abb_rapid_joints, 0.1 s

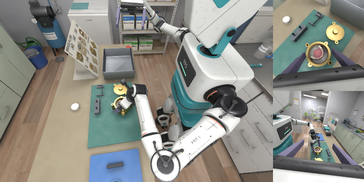R joints 56 65 -12 95 -42 91 -40, 407 -246 1287, 11 94 -33, 99 -11 1, 128. L joints 78 35 -86 117 -118 73 46, 461 39 934, 34 -27 -90, -62 -78 0, 118. Torso joints 391. Base. Camera 419 445 1615, -6 -60 -80, -100 5 4
T_ROB_R: MoveAbsJ [56.4,65.4,-12.1,95.3,-42.1,90.6,-40.5], vmax, fine, tool0;
T_ROB_R: g_MoveTo 128.0;
T_ROB_L: MoveAbsJ [78.0,35.2,-86.4,117.2,-118.3,72.7,45.7], vmax, fine, tool0;
T_ROB_L: g_MoveTo 117.8;
Set_torso [391.3];
Set_base [0.0,0.0,0.0];

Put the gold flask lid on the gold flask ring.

T_ROB_R: MoveAbsJ [56.2,65.2,-12.9,96.1,-43.7,89.1,-39.7], vmax, fine, tool0;
T_ROB_R: g_MoveTo 88.0;
T_ROB_L: MoveAbsJ [78.7,35.2,-85.8,117.4,-117.3,73.3,45.6], vmax, fine, tool0;
Set_base [-0.1,0.0,0.0];
